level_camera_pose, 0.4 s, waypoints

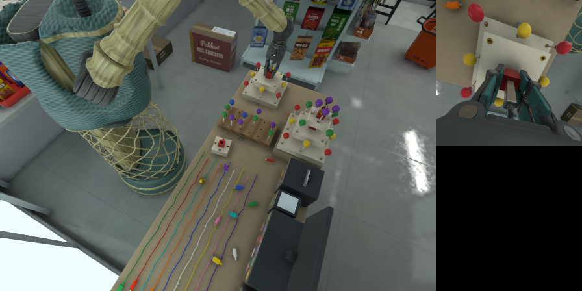R 291 742 900, -2 100 0, -90 -2 44, 29. Base. Camera 1704, 2 86 51, 100 -2 0
R573686475498600500410498544029 B500500500

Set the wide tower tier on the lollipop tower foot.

R573687475498600501410498544000
